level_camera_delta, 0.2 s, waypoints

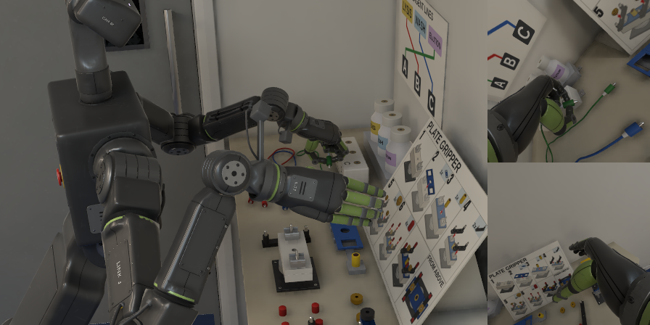R 129 623 1085, 50 54 68, 83 -5 -56, 96, tips 15 -12 123, 21 106 124, 4 106 125, -13 107 122, -28 104 102. L 161 890 1688, 16 97 20, -99 15 3, 2, tips 18 -34 106, 19 -58 108, 6 -45 63, -10 -43 56, -22 -42 51. Base. Camera 967, -3 46 89, 100 6 0

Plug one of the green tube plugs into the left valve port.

R500500500500500500500 L518488546525506496498t501492497i501508495m500500500r500500500l501501501 B500500500
